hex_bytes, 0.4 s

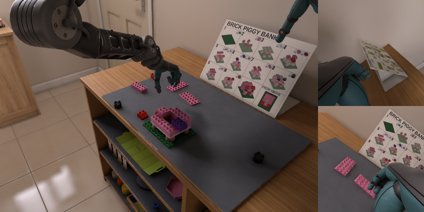R 23 497 836, 3 100 4, 79 -5 62, 57, tips 15 11 124, 24 83 125, 6 83 125, -10 41 66. L 313 207 515, 0 100 0, -60 0 80, 96, tips 15 12 123, 21 -106 124, 4 -106 125, -13 -107 122. Base. Camera 614, -1 58 82, 100 1 0

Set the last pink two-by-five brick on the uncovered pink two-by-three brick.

D957F88038367EA7AE64E800800800800800800800800800800800800800800800800800800000800800800800800800800800800800800800800800800
